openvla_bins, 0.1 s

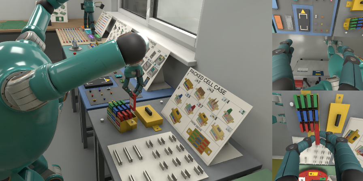R -13 11 1073, -1 88 47, 85 -24 47, 6, tips 0 -13 145, 12 10 146, -12 10 146. L -253 -341 1251, -4 89 46, 38 44 -81, 126, tips 0 75 145, 12 -74 147, -12 -74 147. Base. Camera 696, 5 -88 -46

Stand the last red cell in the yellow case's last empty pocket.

128 128 128 127 128 128 0 128 128 128 128 128 128 128 128 128 128 128 128 128 128 128 255 128 128 128 128 128 128 128 128 128 128 128 128
